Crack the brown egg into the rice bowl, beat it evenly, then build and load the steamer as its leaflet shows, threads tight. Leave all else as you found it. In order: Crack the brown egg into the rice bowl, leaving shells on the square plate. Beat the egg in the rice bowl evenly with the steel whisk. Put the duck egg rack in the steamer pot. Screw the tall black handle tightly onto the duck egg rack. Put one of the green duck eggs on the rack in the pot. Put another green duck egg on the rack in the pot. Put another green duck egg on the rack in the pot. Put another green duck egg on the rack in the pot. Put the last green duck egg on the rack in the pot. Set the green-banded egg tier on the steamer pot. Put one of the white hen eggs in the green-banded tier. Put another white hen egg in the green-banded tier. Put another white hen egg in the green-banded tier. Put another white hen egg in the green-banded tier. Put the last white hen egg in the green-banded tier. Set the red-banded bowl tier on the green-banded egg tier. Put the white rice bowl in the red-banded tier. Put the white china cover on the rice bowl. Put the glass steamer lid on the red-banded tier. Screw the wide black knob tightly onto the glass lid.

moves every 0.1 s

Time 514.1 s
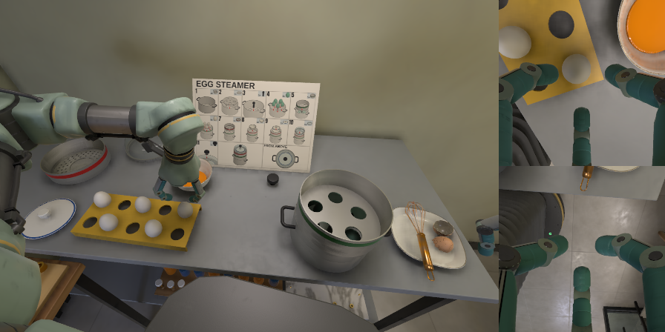C544 R605583287500600499585500447030t500477646i520512646m480512646e644530229 L458609342480597513497486599050t500533647i528483647m471483647e400545324 E514544

L498534492
L497534496
L497529499
L497524500
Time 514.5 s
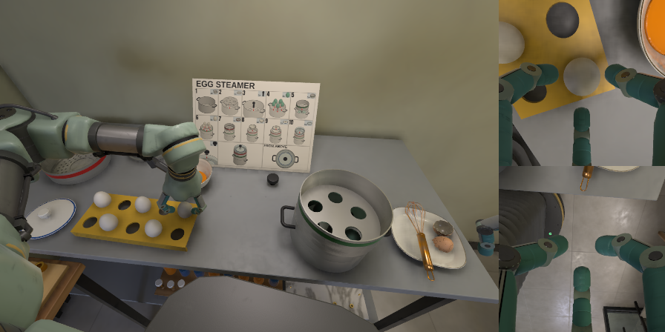C544 R605583287500600499585500447030t500477646i520512646m480512646e644530229 L457621340479597512497487599050t500533647i528483647m471483647e400553324 E514544

L498514500
hold
L499500499
hold
hold
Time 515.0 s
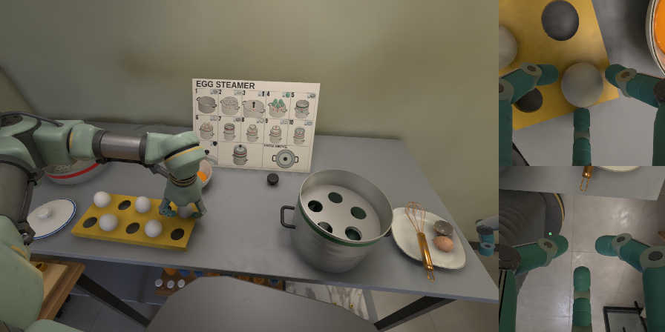C544 R605583287500600499585500447030t500477646i520512646m480512646e644530229 L457625341480597513497487599050t500533647i528483647m471483647e400555324 E514544

Lt500494500i495503500m504503500
hold
Lt500494500i495503500m504503500
Lt500494500i495503500m505502500
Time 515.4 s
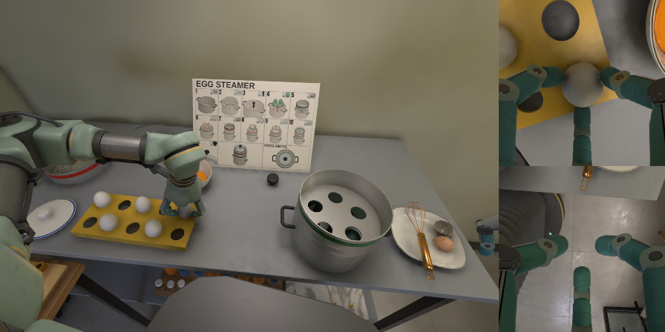C544 R605583287500600499585500447030t500477646i520512646m480512646e644530229 L457625341480597513497487599039t500527647i524486647m475486647e400555323 E514544

Lt500494500i495503500m505502500
Lt500500499i495503500m505502500
Lt500497499i498502499m501501500
Lt500494498i494504497m505503498
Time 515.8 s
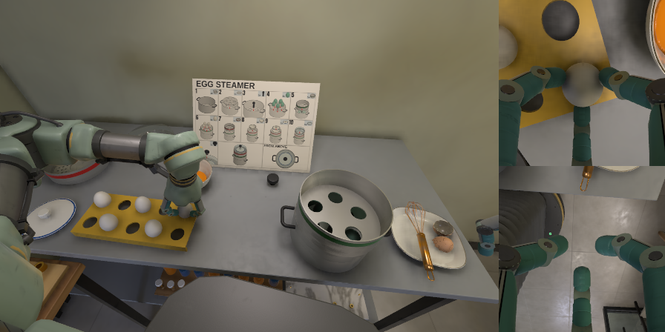C544 R605583287500600499585500447030t500477646i520512646m480512646e644530229 L457624341480597513497487599036t500527647i522487648m477487647e400555324 E514544

Lt500489497i490506495m509505496
Lt500488496i488507494m512507494
hold
Lm511506495
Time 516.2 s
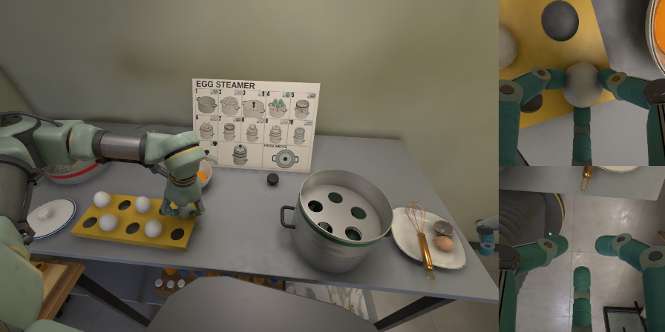C544 R605583287500600499585500447030t500477646i520512646m480512646e644530229 L457625341480597513497487599033t500525647i521487647m478488646e400555323 E514544

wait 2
L500488499
L502478498
L516468498
L532467496
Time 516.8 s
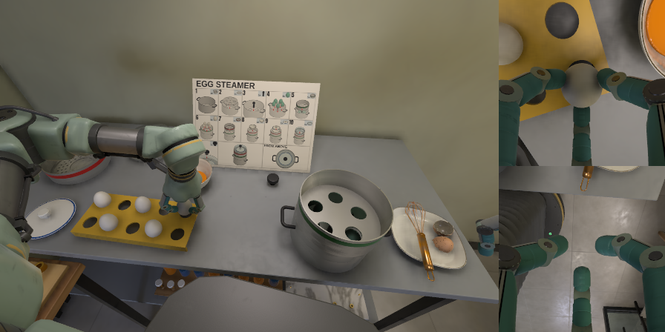C544 R605583287500600499585500447030t500477646i520512646m480512646e644530229 L457620340480597513497487599033t500524647i521487647m478487646e401552324 E514544

L548467495500499500500
L556469494
L559470493500498500500t500490496i489509495
L559470493
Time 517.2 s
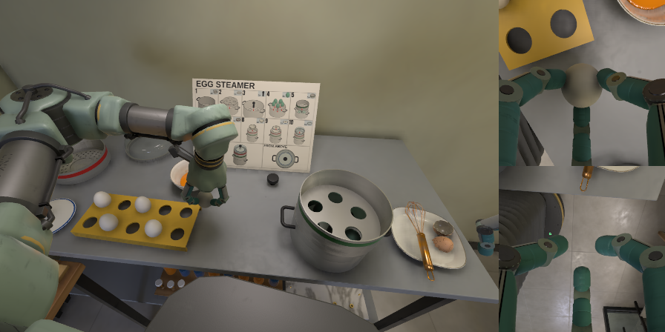C544 R605583287500600499585500447030t500477646i520512646m480512646e644530229 L476608338479597512496487599033t500524647i521487647m478487646e418546333 E514544

L557469493
L557469493500499500500
L557470493
L558470493
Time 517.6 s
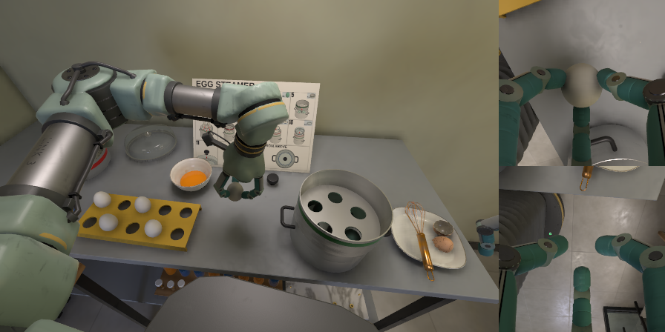C544 R605583287500600499585500447030t500477646i520512646m480512646e644530229 L494599337479597512495487599033t500524647i521487647m479487646e439539337 E514544

L557470493500499499500
L557470493
L557471493500499499500
L558473493501499500500
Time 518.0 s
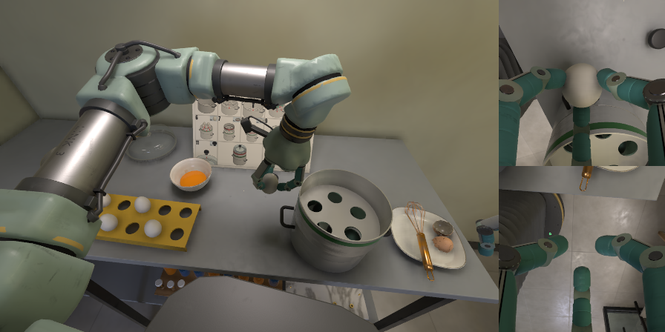C544 R604583287500600499585500447030t500477646i520512646m480512646e643530229 L517588334479597512494487599033t500524647i521487647m479487646e459532336 E514544

L560477493
L559484493501499500500
L552495493500499499500i489508495m510508495
L540503495
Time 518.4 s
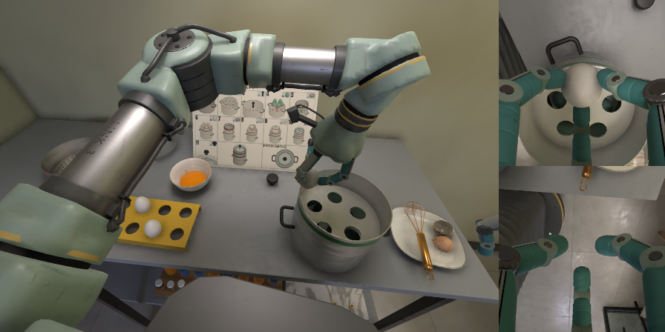C544 R604583287500600499585500447030t500477646i520512646m480512646e643530230 L538582332478597512492486599033t500524647i521487647m478487646e480527330 E514544

L523506497
hold
hold
hold
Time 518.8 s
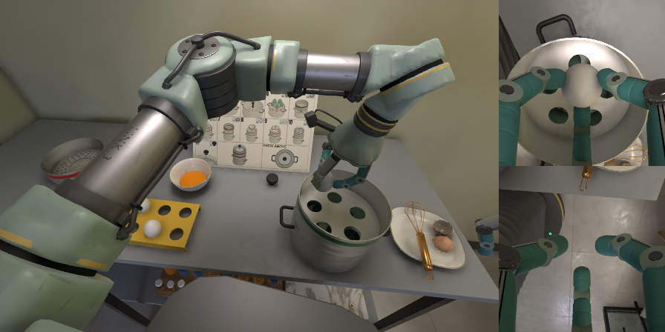C544 R604583287500600499585500447030t500477646i520512646m480512646e643530230 L544584331479597512492486599033t500524647i521487647m478488646e485528328 E514544

hold
hold
hold
L499511498
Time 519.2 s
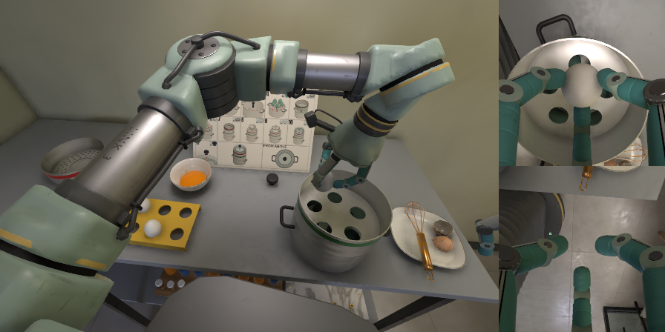C544 R604583287500600499585500447030t500477646i520512646m480512646e643530230 L544584331479597512492486599033t500524647i521487647m478488646e485528328 E514544

L498523498
L497533498
L498533499
L498530499e504526503
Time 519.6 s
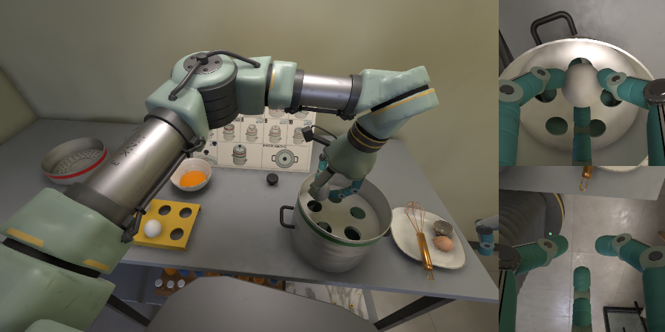C544 R604583287500600499585500447030t500477646i520512646m480512646e643530230 L544593331479597512492486599033t500524647i521487647m478488646e485535330 E514544

Re499498501 L499526499e504524503
L499520499
L499514499
L498508499
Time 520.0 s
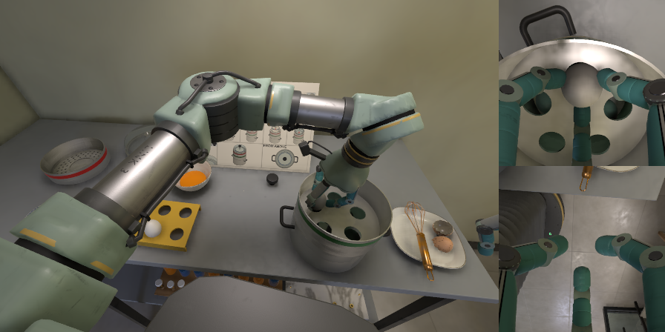C544 R604583287500600500585500447030t500477646i520512646m480512646e643529229 L544601331479597512492486599033t500524647i521487647m478488646e485542330 E514544

hold
hold
hold
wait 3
L498498500i490509495m511506495
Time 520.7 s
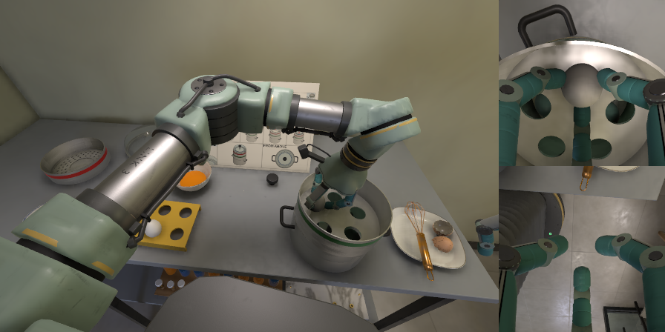C544 R604583287500600499585500447030t500477646i520512646m480512646e643529229 L544603331479597512492486599033t500524647i521487647m478488646e485543331 E514544

hold
hold
Lt500495498i495504498m505504498
Lt500499500i499500500m500501500
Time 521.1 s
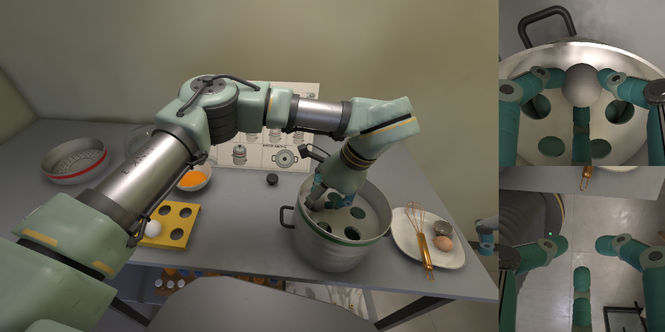C544 R604583287500600499585500447030t500477646i520512646m480512646e643529229 L543603331479597512492486599034t500525647i522487647m478487646e485542331 E514544

Lt500502500i501499500m498500500
Lt500503500i502499500m497499500
Lt500504500i503498500m497498500
Lm497498500
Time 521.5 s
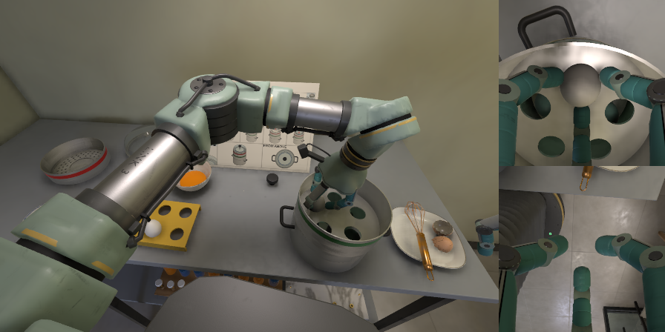C544 R604583287500600499585500447030t500477646i520512646m480512646e643529229 L543603331479597512492486599041t500528647i524485647m475485647e485542331 E514544

Lt500503500i502499500m499499500
hold
Lt500500499
hold
L499494498
L501486498
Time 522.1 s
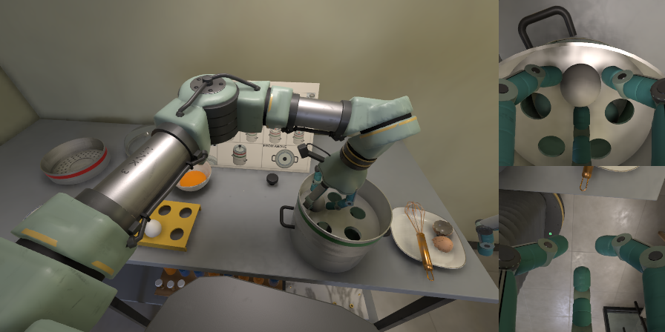C544 R604583287500600499585500447030t500477646i520512646m480512646e643529229 L543602331479597512492486599043t500529646i525485647m474485647e485542331 E514544

L503474497
L505464496
L495461496499499500500
L477465496498499499500
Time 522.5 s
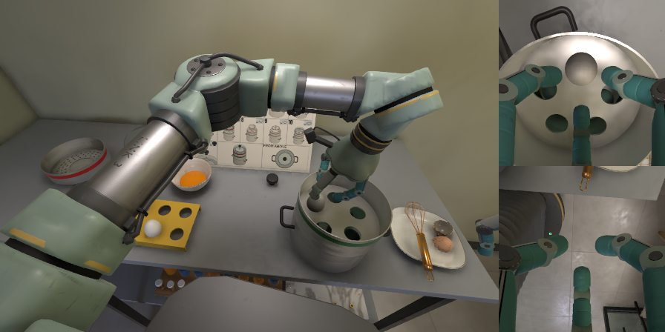C544 R604583287500600500585500447030t500477646i520512646m480512646e643529229 L544591330479597511492487599043t500529646i525485647m474485647e486535329 E514544

L456476498496498498500
L441489499495498496500
L433500500494497496500e434513519
L431507499493497496500e430521516
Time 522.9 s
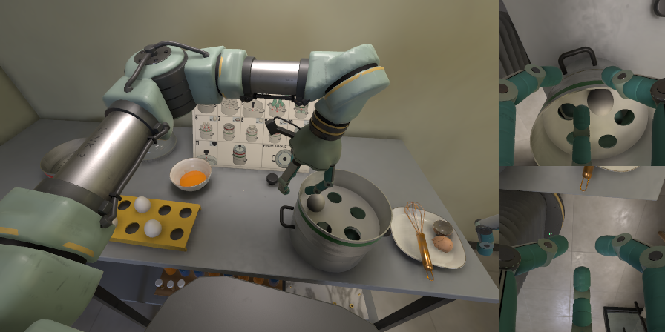C544 R604583287500600499585500447030t500477646i520512646m480512646e643529230 L525587330484598505489493599043t500529646i525485647m474485647e468533335 E514544

L432510499493497496500
L433513498493498496500
L434514498494498497500
L433515498494498497500
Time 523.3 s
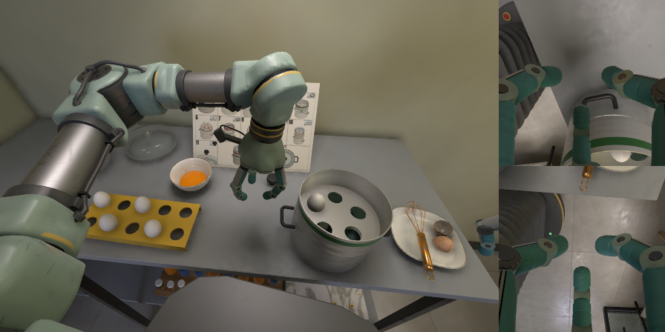C544 R604583287500600499585500447030t500477646i520512646m480512646e643529229 L502592329488599497486501599043t500529646i525485647m474485647e442541338 E514544

L433515499494497497500
L433515499494497496500
L433516499493497496500
L433515499493498496500
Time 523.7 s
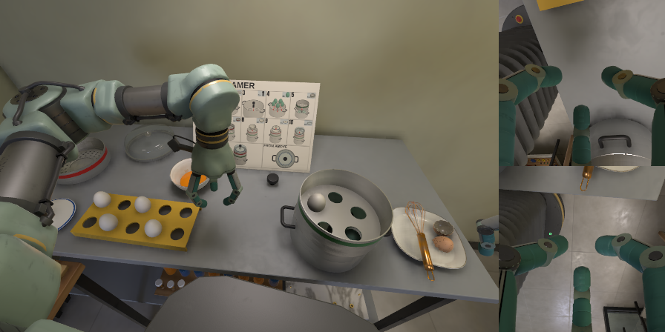C544 R605583287500600500585500447030t500477646i520512646m480512646e643530229 L482597329493599490483508598043t500529646i525485647m474485647e416547332 E514544

L433515499494498496500
L433515498494498496500
L434516498494497496500
L434516498494497496500
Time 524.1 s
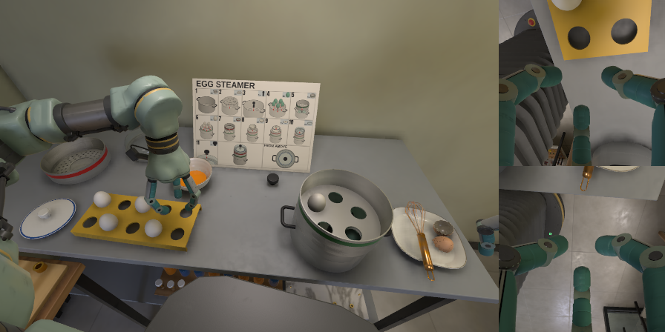C544 R605583287500600500585500447030t500477646i520512646m480512646e644530229 L456604329499598481480518596043t500529646i525485647m474485647e393551319 E514544

L438515499495497496500
L444512499495498497500
L459509499
L477504499498500499500
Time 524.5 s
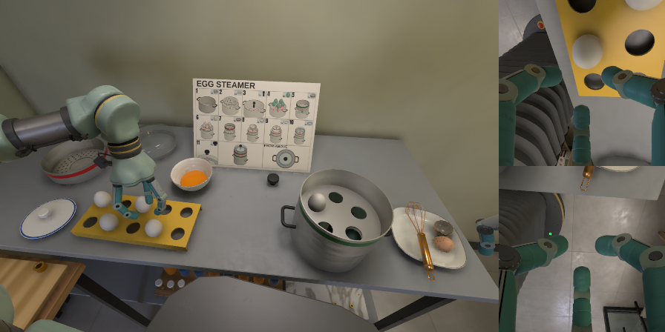C544 R605583287500600500585500447030t500477646i520512646m480512646e644530229 L438608329503597476479524595043t500529646i525485647m474485647e379552304 E514544

hold
hold
hold
hold
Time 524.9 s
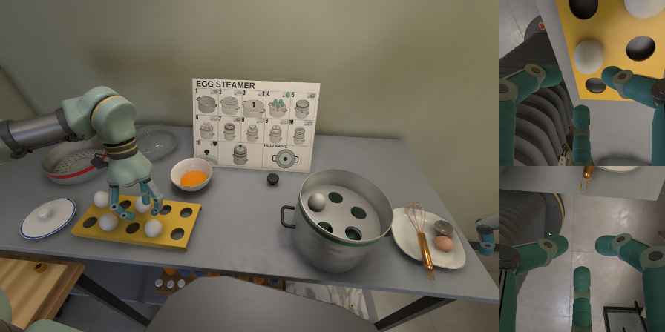C544 R605583287500600499585500447030t500477646i520512646m480512646e644529229 L437608329504597476479525595043t500529646i525485647m474485647e377552303 E514544

hold
hold
L501499499
hold
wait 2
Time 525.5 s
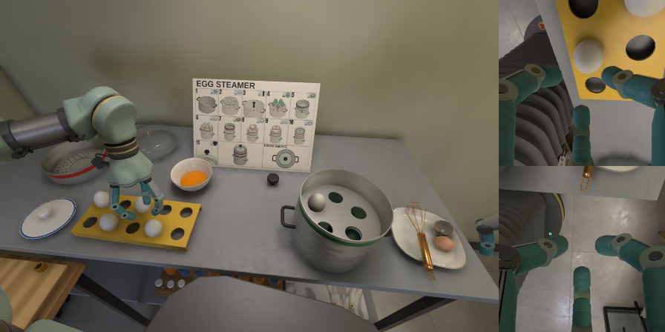C544 R605583287500600499585500447030t500477646i520512646m480512646e644529229 L438608329503597476479524595043t500529646i525485647m474485647e377552303 E514544

hold
L500511498t500504500i504499499m497499500
L501524497
L501534496
L501534496i501499500
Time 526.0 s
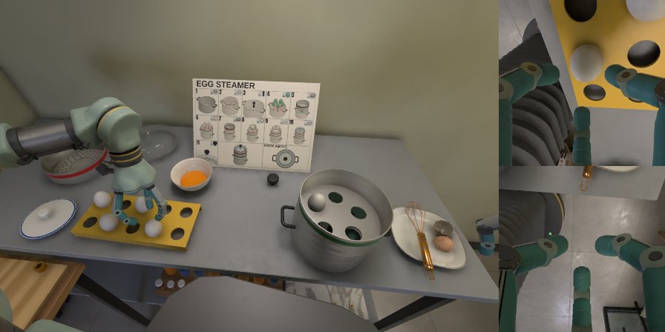C544 R605583287500600499585500447030t500477646i520512646m480512646e644529229 L438615329503597476479525595049t500533646i529484646m472484647e378555303 E514544

L500529496
L500523496
L500513497
hold
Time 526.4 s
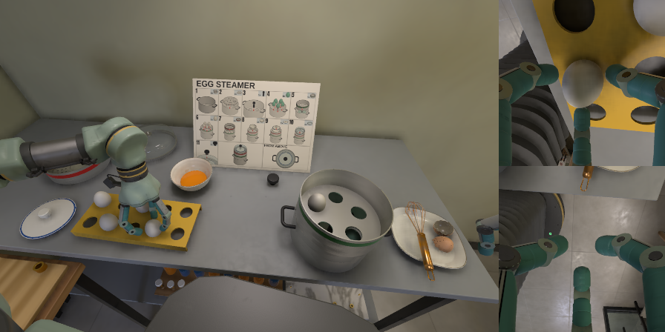C544 R605583287500600499585500447030t500477646i520512646m480512646e644529229 L438624328503597476479525595050t500533646i529483646m472484647e378558303 E514544

hold
L500499499
hold
Lt500496500i497502500m504502500
Li496502500
Lt500496500i496502500m505502500
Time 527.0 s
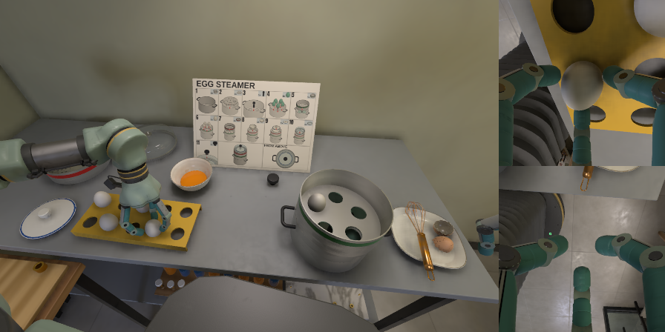C544 R605583287500600499585500447030t500477646i520512646m480512646e644529229 L438625328503597476479524595044t500530646i526485646m474485647e378558303 E514544

Lt500496500i496502500m505503500
Lt500496500i496502500m504503500
Lt500496500i496502500m504503500
Lt500496500i496502500m501500500
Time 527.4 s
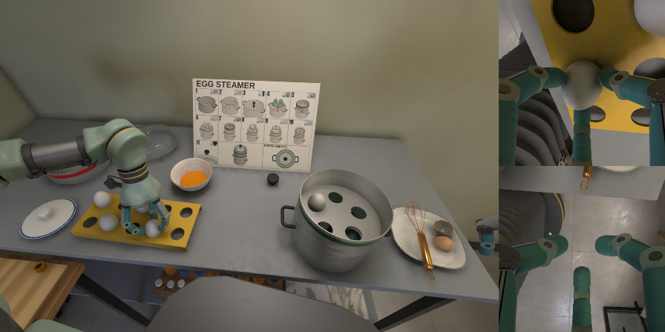C544 R605583287500600499585500447030t500477646i520512646m480512646e644529229 L438624328503597476479524595036t500526647i523487647m478487647e378558303 E514544

Lt500499500i498501500m503502499
Lt500496499i494504498m507504497
Lt500495498i493505497m509506496
Lm508505496
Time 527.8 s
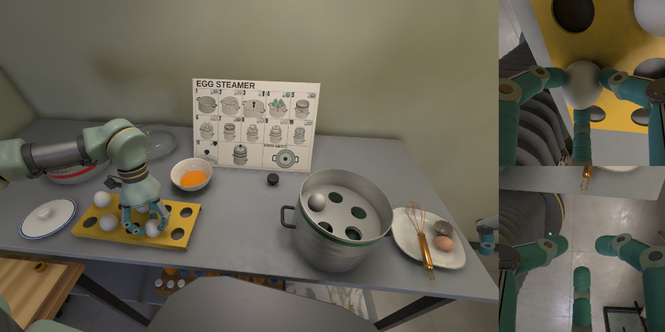C544 R605583287500600499585500447030t500477646i520512646m480512646e644529229 L438624328503597476479524595034t500526647i522487647m479488646e378558303 E514544

Li493504497
Lm507504497
hold
Li493503497
hold
L500497499
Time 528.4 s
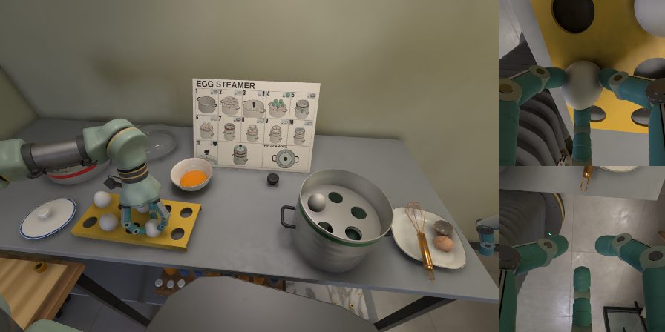C544 R605583287500600499585500447030t500477646i520512646m480512646e644529229 L438624328503597476479524595034t500526647i522488646m479488646e378558303 E514544

L500488499
L502478499
L516471497500498500500
L533469495500497500500
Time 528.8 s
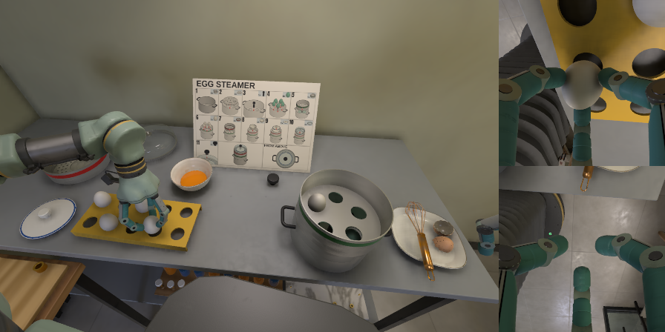C544 R605583287500600499585500447030t500477646i520512646m480512646e644529229 L439619327504597476479524595034t500526647i522488646m479488646e378557303 E514544

L550471493500496500500
L557473493500496500500t500494498i492503497
L560475492500496500500t500493497i491504496m508505497
L560475492500496500500t500492497i490505496m509505497
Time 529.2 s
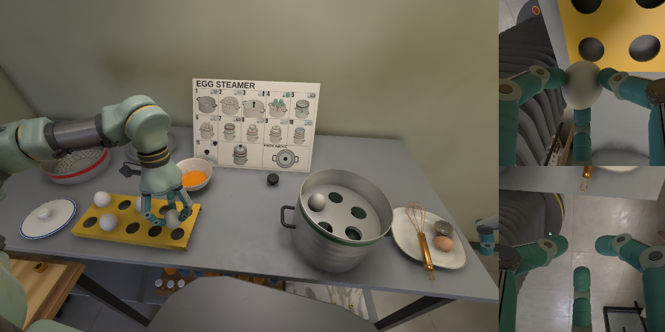C544 R605583287500600499585500447030t500477646i520512646m480512646e644529229 L458610325505597476474524594034t500526646i522488646m479488646e389556315 E514544

L560475492500496500500i490505496m510506496
L560475492500496500500
L560475492500496500500
L560475492500496500500t500492497
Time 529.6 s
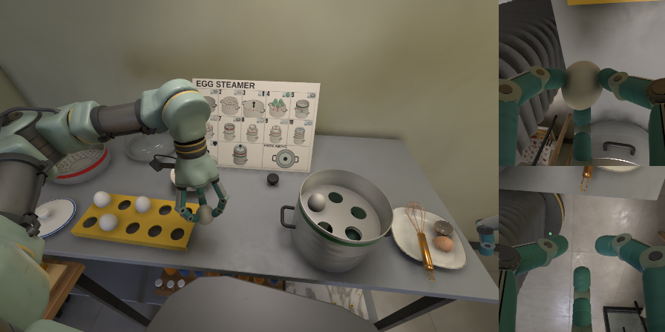C544 R605583287500600499585500447030t500477646i520512646m480512646e644529229 L479601323505597477470524592033t500525646i521487646m479489646e407555327 E514544

L560475492500496499500
L560475493500495499500
L559475492500495499500
L559475492500496500500
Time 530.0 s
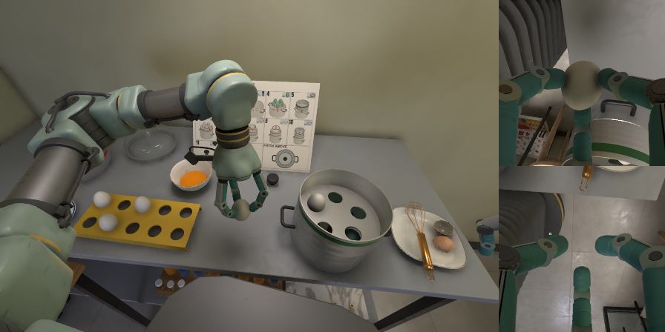C544 R605583287500600499585500447030t500477646i520512646m480512646e643529229 L500593320507597477464524590033t500525646i521487646m479488646e428553336 E514544

L559475492500496500500
L559476492500496499500
L560478492500495499500
L561481492500495499500
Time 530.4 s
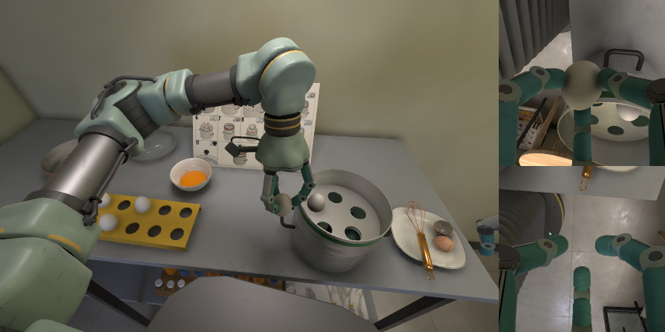C544 R605583287500600499585500447030t500477646i520512646m480512646e643529229 L521585318508597477460524588033t500525646i521487646m479488646e449547338 E514544

L562486492500495499500
L562491492500496499500
L563495492500496499500
L561498492501496500500
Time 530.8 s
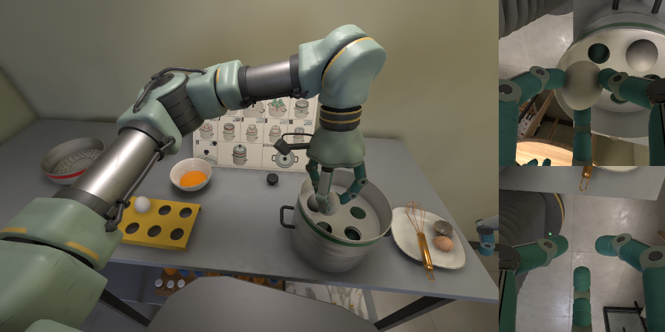C544 R604583287500600499585500447030t500477646i520512646m480512646e643529229 L543581315509597477456525586033t500525646i521487646m479488646e471543336 E514544

L553503493501496500500i490506496m511505496
L540507494501497499500
L523506496500498499500
L509503498
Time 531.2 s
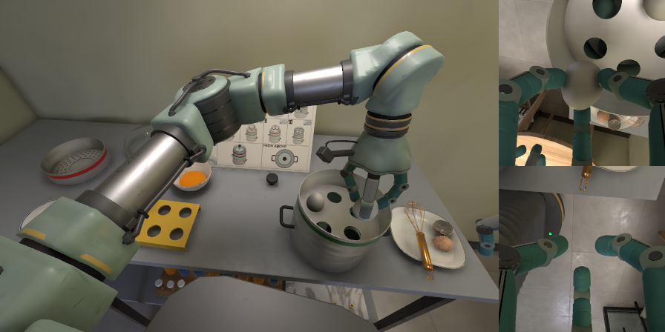C544 R604583287500600500585500447030t500477646i520512646m480512646e643529230 L559583313509597478452524584033t500525646i522488646m479488646e485543331 E514544

Lt500495498i494504497m507503497
hold
hold
Li493503497
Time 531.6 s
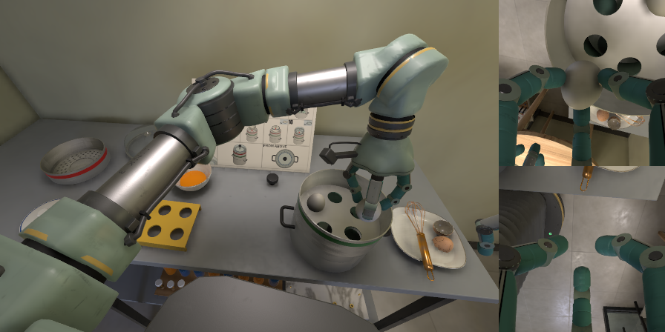C544 R604583287500600499585500447030t500477646i520512646m480512646e643529229 L560584313510597478452524584034t500525646i522488646m479488646e486543330 E514544

hold
L498499499
hold
hold
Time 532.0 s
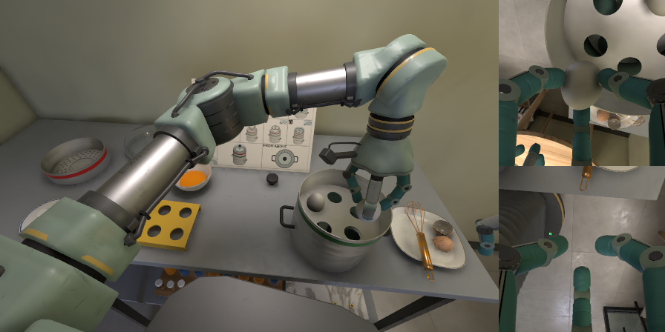C544 R604583287500600499585500447030t500477646i520512646m480512646e643529229 L560584313510597478452524584034t500525646i522487646m479488646e486543331 E514544

L498510499e502513500
L499523499
L499533499
L499534499
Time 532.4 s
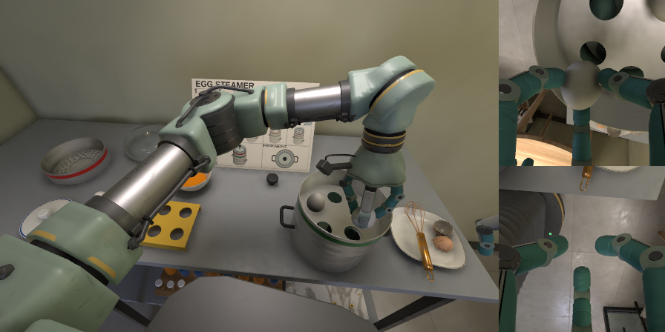C544 R604583287500600499585500447030t500477646i520512646m480512646e643529229 L560592313510597478452524584034t500525646i522487646m479488646e486549331 E514544

L498530499
L498526499
L498519499
L498515499
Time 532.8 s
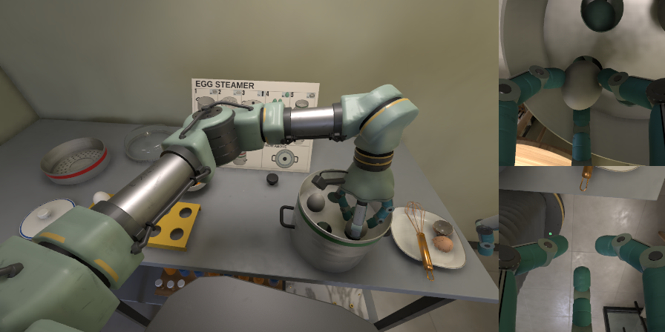C544 R604583287500600499585500447030t500477646i520512646m480512646e643529229 L560601313510597478452524584034t500525646i522487646m479488646e485556331 E514544

hold
L499503499
Lm506504498
hold
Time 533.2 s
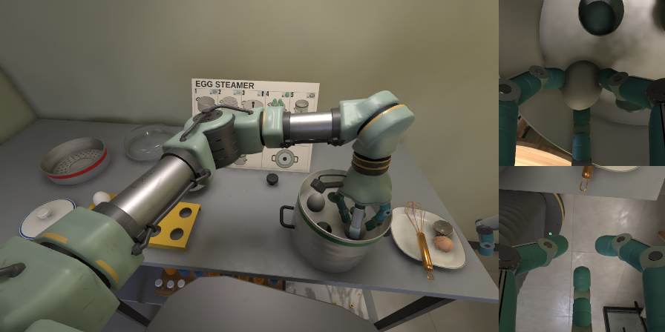C544 R604583287500600499585500447030t500477646i520512646m480512646e643529229 L560603313510597478452524584034t500525646i522487646m479488646e485558331 E514544

hold
Lt500497499i496502499m504502499
Lt500501500i501500500m501500500
Lt500502500i502499500m499499500
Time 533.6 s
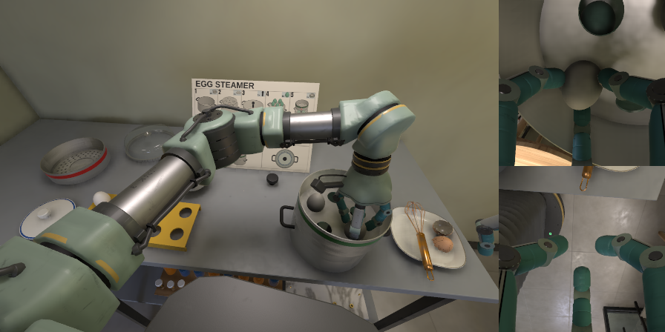C544 R604583287500600499585500447030t500477646i520512646m480512646e643529229 L560603313510597478452524584035t500526646i523487646m478488647e485558331 E514544

Lt500503500i503499500m498498500
hold
Li501499500m497498500
hold
Lt500501500i501499500
L498494500
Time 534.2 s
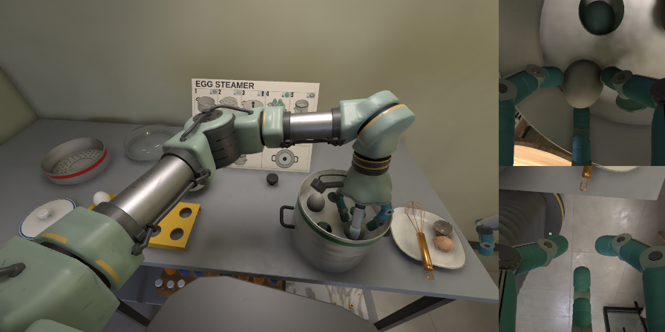C544 R604583287500600499585500447030t500477646i520512646m480512646e643529229 L560603313510597478452524584041t500529646i525486646m475485647e485557331 E514544

L498486502
L497475504
L496465505
L487461506501501499500
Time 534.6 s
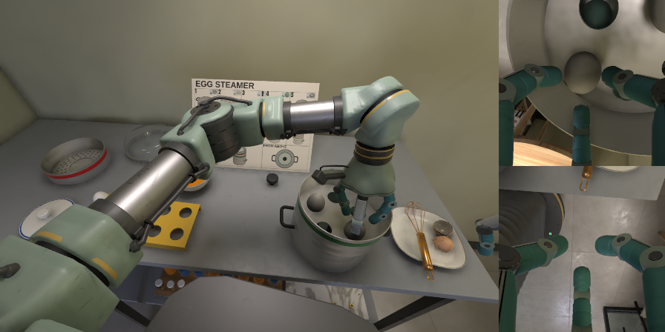C544 R604583287500600499585500447030t500477646i520512646m480512646e643529229 L560596314510597478452524584043t500529646i526485646m475485647e484552331 E514544

L474464507502504499500
L458474508503507499500
L445486510504509499500
L437496511505510499500
